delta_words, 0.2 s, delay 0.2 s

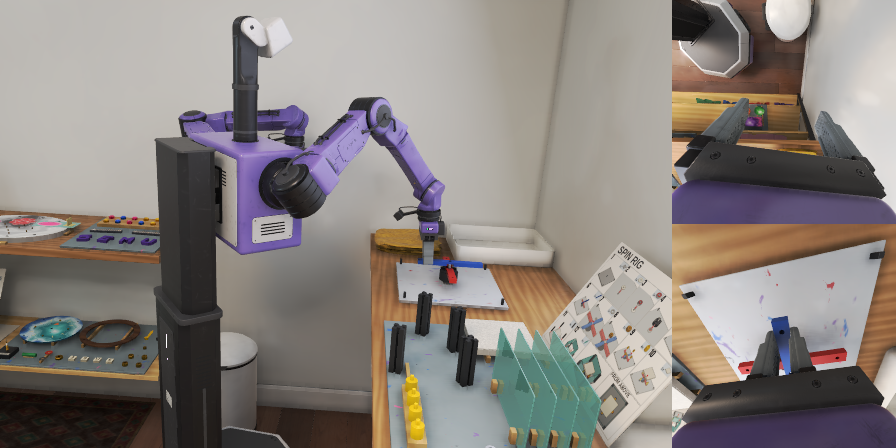R 300 581 1616, 7 100 -1, 7 0 100, 19. L -128 433 1941, 0 100 0, 21 0 98, 94. Base. Camera 666, 1 29 96, 100 -5 0

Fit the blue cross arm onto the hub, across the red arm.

R left 2 down 7 tipnear 4 tipright 1 close 19 L right 0 B500500500
